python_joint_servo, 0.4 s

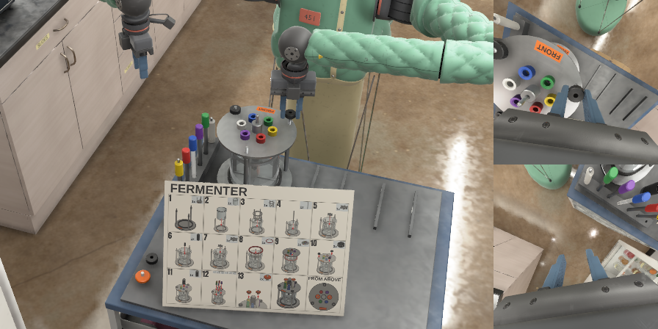R joints 103 80 -85 127 -77 103 -80, 556 -429 290, 0 0 -100, 78 63 0, 39. L joints 106 30 -95 125 103 -85 107, 554 -21 230, 0 0 -100, -23 97 0, 28. Torso joints 713. Base. Camera 1897 184 1304, -71 -17 -68, -25 97 2
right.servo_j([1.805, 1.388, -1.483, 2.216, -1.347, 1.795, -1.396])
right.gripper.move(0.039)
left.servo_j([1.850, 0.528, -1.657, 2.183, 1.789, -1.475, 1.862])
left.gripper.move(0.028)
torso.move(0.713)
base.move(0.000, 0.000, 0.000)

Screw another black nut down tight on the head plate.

left.servo_j([1.837, 0.527, -1.667, 2.186, 1.770, -1.467, 1.866])
left.gripper.move(0.000)
